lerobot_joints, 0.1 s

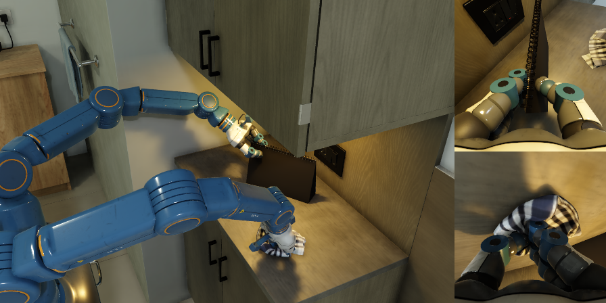R joints 10 59 13 72 -18 31 -91, 658 -116 26, 33 33 -89, -16 94 29, 0, tips 0 -11 114, 17 3 117, -17 4 118. L joints 28 69 43 48 -14 39 20, 755 189 125, 58 -56 -59, -75 -66 -11, 8, tips 0 18 116, 15 -10 121, -15 -14 119. Torso joints 81. Camera 147 -874 862, 36 77 -52, 90 -43 -1
{"right_j1.pos": 9.7, "right_j2.pos": 59.0, "right_j3.pos": 12.9, "right_j4.pos": 72.5, "right_j5.pos": -18.2, "right_j6.pos": 31.2, "right_j7.pos": -90.7, "right_grip.pos": 0, "right_thumb_x.pos": 0.0, "right_thumb_y.pos": -10.7, "right_thumb_z.pos": 113.6, "right_index_x.pos": 17.4, "right_index_y.pos": 2.6, "right_index_z.pos": 117.0, "right_middle_x.pos": -17.2, "right_middle_y.pos": 4.3, "right_middle_z.pos": 117.8, "left_j1.pos": 27.8, "left_j2.pos": 68.5, "left_j3.pos": 43.3, "left_j4.pos": 47.9, "left_j5.pos": -14.5, "left_j6.pos": 39.1, "left_j7.pos": 19.7, "left_grip.pos": 7, "left_thumb_x.pos": 0.0, "left_thumb_y.pos": 17.7, "left_thumb_z.pos": 116.5, "left_index_x.pos": 15.4, "left_index_y.pos": -10.4, "left_index_z.pos": 120.6, "left_middle_x.pos": -14.7, "left_middle_y.pos": -14.5, "left_middle_z.pos": 119.4, "t1.pos": 81.2}

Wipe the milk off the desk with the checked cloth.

{"right_j1.pos": 6.4, "right_j2.pos": 59.1, "right_j3.pos": 11.0, "right_j4.pos": 75.6, "right_j5.pos": -18.7, "right_j6.pos": 28.0, "right_j7.pos": -87.1, "right_grip.pos": 0, "right_thumb_x.pos": 0.0, "right_thumb_y.pos": -3.8, "right_thumb_z.pos": 109.6, "right_index_x.pos": 15.3, "right_index_y.pos": -7.4, "right_index_z.pos": 110.4, "right_middle_x.pos": -15.2, "right_middle_y.pos": -3.6, "right_middle_z.pos": 112.9, "left_j1.pos": 27.6, "left_j2.pos": 69.0, "left_j3.pos": 43.2, "left_j4.pos": 47.5, "left_j5.pos": -14.6, "left_j6.pos": 39.1, "left_j7.pos": 19.5, "left_grip.pos": 0, "left_thumb_x.pos": 0.0, "left_thumb_y.pos": 12.8, "left_thumb_z.pos": 115.1, "left_index_x.pos": 15.2, "left_index_y.pos": -9.0, "left_index_z.pos": 118.9, "left_middle_x.pos": -14.9, "left_middle_y.pos": -10.8, "left_middle_z.pos": 118.0, "t1.pos": 80.8}
